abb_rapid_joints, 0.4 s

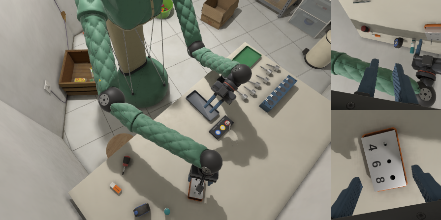R joints 65 26 -52 57 -138 92 70, 1053 -349 69, 16 -20 -97, -77 -64 0, 80. L joints 37 -3 -16 92 63 -89 -46, 840 -124 203, 7 -89 -46, 100 7 0, 24. Torso joints 681. Camera 1011 -533 1021, -32 27 -91, 62 78 1
T_ROB_R: MoveAbsJ [64.7,26.0,-52.0,56.9,-137.8,92.1,69.9], vmax, fine, tool0;
T_ROB_R: g_MoveTo 79.6;
T_ROB_L: MoveAbsJ [37.4,-3.0,-16.3,92.4,63.1,-89.2,-45.7], vmax, fine, tool0;
T_ROB_L: g_MoveTo 24.1;
Set_torso [681.0];

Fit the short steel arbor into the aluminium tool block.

T_ROB_R: MoveAbsJ [65.8,27.6,-51.5,66.4,-136.1,100.1,74.8], vmax, fine, tool0;
T_ROB_L: MoveAbsJ [37.4,-3.0,-16.3,92.3,63.1,-89.2,-45.7], vmax, fine, tool0;
